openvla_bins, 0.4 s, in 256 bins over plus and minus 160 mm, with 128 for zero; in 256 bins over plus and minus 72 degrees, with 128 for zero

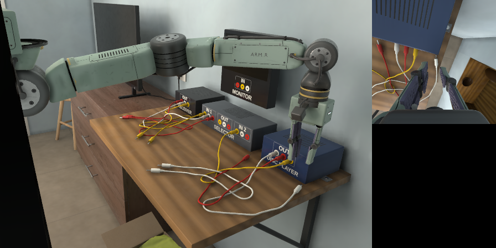R 292 75 760, -2 92 38, 73 28 -63, 28. Base. Camera 458, 2 -92 -38

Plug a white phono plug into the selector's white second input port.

131 137 127 128 127 128 59 128 128 128
